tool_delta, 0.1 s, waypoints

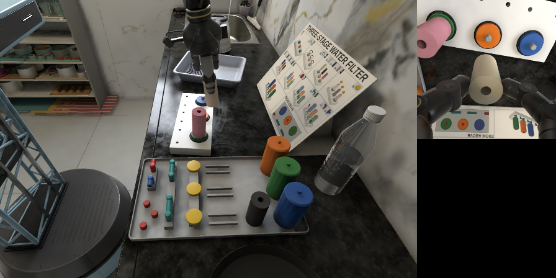R 13 343 614, 17 98 5, -10 -3 99, 36, tips 0 -32 175, 30 99 175, 0 27 177, -30 95 176. Base. Camera 516, 2 69 72, 100 -3 0

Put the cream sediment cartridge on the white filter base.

R533601525503495516485t500514496i500500500m500480493r500500500 B500500500
